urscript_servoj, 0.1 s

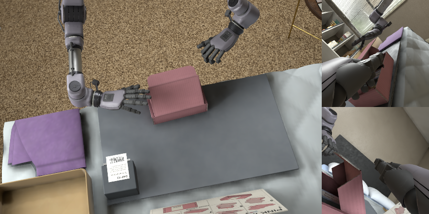R joints 8 15 73 100 -75 -97, 459 -142 815, 22 68 -70, 22 66 72, 30, tips 55 104 74, 30 144 97, 5 154 102, -20 144 99, -37 92 108. L joints -27 21 117 69 -57 -70, 304 197 806, 20 -28 -94, -43 83 -34, 0, tips 65 -95 80, 24 -81 105, 5 -84 111, -14 -78 106, -33 -69 91. Torso joints 595. Base. Camera 1270 -66 2216, -49 1 -87, 17 98 -9
servoj([0.1385, 0.2621, 1.2752, 1.7400, -1.3120, -1.6860]) # right
rq_move(175) # right
set_thumb([0.055, 0.104, 0.074]) # right
set_index([0.030, 0.144, 0.097]) # right
set_middle([0.005, 0.154, 0.102]) # right
set_ring([-0.020, 0.144, 0.099]) # right
set_little([-0.037, 0.092, 0.108]) # right
servoj([-0.4697, 0.3719, 2.0459, 1.2121, -0.9890, -1.2215]) # left
rq_move(255) # left
set_thumb([0.065, -0.095, 0.080]) # left
set_index([0.024, -0.081, 0.105]) # left
set_middle([0.005, -0.084, 0.111]) # left
set_ring([-0.014, -0.078, 0.106]) # left
set_little([-0.033, -0.069, 0.091]) # left
set_torso([0.595])
set_base([0.000, 0.000, 0.0000])

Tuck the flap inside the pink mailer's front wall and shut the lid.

servoj([0.1767, 0.2376, 1.2799, 1.6363, -1.3769, -1.5766]) # right
rq_move(176) # right
set_thumb([0.055, 0.103, 0.074]) # right
set_index([0.031, 0.144, 0.097]) # right
set_middle([0.005, 0.153, 0.102]) # right
set_ring([-0.020, 0.145, 0.098]) # right
set_little([-0.038, 0.093, 0.108]) # right
servoj([-0.4824, 0.3535, 2.0495, 1.2441, -1.0070, -1.2455]) # left
set_thumb([0.064, -0.096, 0.080]) # left
set_index([0.025, -0.081, 0.105]) # left
